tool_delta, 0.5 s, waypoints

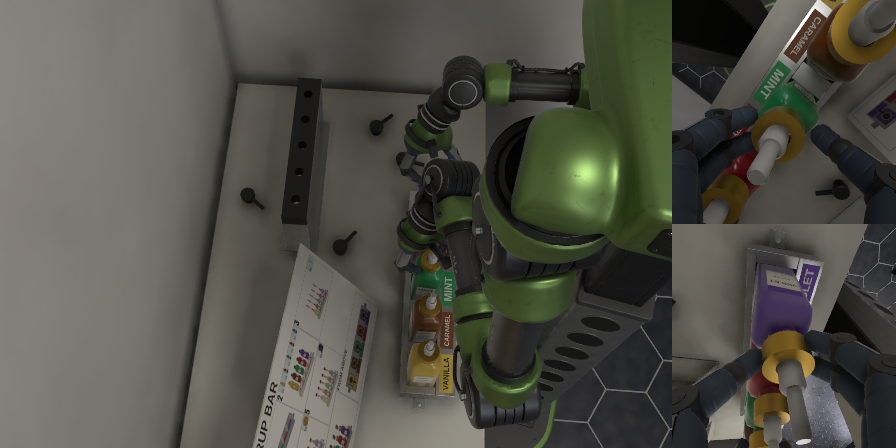R 170 1360 719, 15 96 -25, 98 -10 20, 31, tips 0 -24 144, 12 24 146, -12 25 146. L 156 1358 542, 21 98 -7, -88 16 -45, 41, tips 0 30 145, 12 -28 147, -12 -29 146. Base. Camera 1548, -1 91 41, 100 1 0

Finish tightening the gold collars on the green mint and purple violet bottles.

R499500500497501491502t500498500i500502500m500502500 L500500500500500501491t500496500i500504500m500504500 B500500500
